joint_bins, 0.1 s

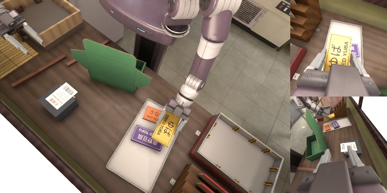R joints 23 45 20 71 -126 -84 39, 504 -183 254, 0 88 -48, 100 0 0, 56. L joints 47 2 84 78 -56 -34 19, 411 407 119, 71 7 -70, 9 -100 -1, 76. Torso joints 815. Base. Camera 661 353 795, -41 -14 -90, -56 82 13

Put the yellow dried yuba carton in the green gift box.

128 128 128 128 128 128 128 152 139 133 119 134 97 121 129 203 128 128 128 128
